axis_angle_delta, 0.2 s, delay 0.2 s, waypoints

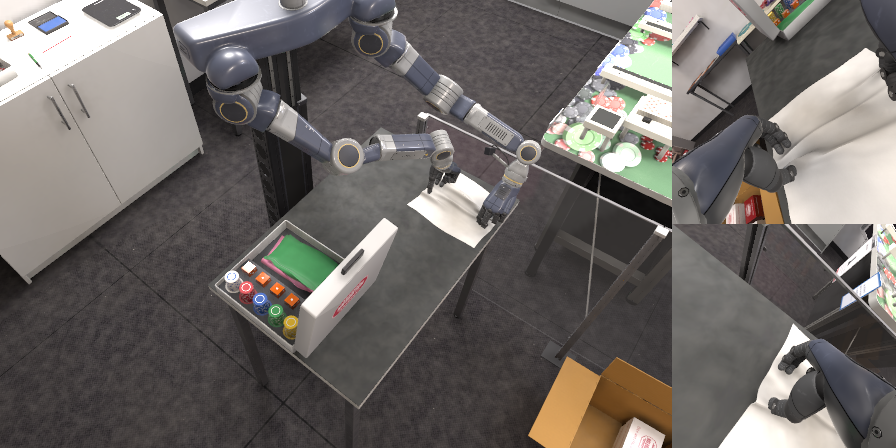R 327 290 22, 5 -26 -96, -18 95 -27, 44, tips 15 17 125, 23 75 125, 6 77 125, -10 40 66, -21 39 59. L 519 327 15, 0 0 -100, -19 98 0, 26, tips 15 -29 124, 24 -71 126, 6 -68 125, -10 -41 65, -21 -39 58. Base. Camera 1009 -620 1284, -48 36 -80, 62 79 -2

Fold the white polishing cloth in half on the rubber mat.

right position: 0.1 -0.5 -0.1; rotation: 0.95 0.32 0.00 2.9; gripper: 6.5; thumb: 0.0 -0.9 0.0; index: 0.2 1.7 0.0; middle: 0.0 1.1 0.0; ring: 0.0 0.0 0.0; little: 0.0 0.0 0.0
left position: -0.1 0.1 -0.4; rotation: -0.08 -0.17 0.98 0.5; gripper: 2.5; thumb: 0.0 0.0 0.0; index: 0.0 0.2 0.0; middle: 0.0 0.0 0.0; ring: 0.0 0.0 -0.1; little: 0.0 0.0 0.0
base: 0.0 0.0 0.0
